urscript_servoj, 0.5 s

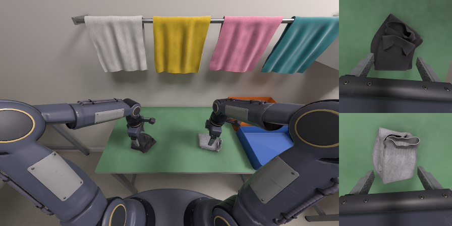R joints -21 18 -21 108 -16 56 113, 416 -231 73, 0 0 -100, -97 22 0, 92. L joints 4 22 20 109 -31 60 -65, 413 168 69, 0 0 -100, -99 15 0, 90. Torso joints 386. Base. Head 0 45. Camera 54 0 622, 71 0 -71, 0 -100 0
servoj([-0.3583, 0.3205, -0.3647, 1.8854, -0.2838, 0.9784, 1.9698]) # right
rq_move(42) # right
servoj([0.0703, 0.3823, 0.3520, 1.9017, -0.5447, 1.0459, -1.1392]) # left
rq_move(46) # left
set_torso([0.386])
set_base([0.000, 0.000, 0.0000])
set_head([0.0013, 0.7863])

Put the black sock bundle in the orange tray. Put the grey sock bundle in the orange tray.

servoj([-0.3365, 0.3235, -0.3754, 1.8868, -0.2812, 0.9649, 1.9567]) # right
servoj([0.1093, 0.3871, 0.3749, 1.8913, -0.5549, 1.0541, -1.3207]) # left
set_base([0.000, 0.000, 0.0001])
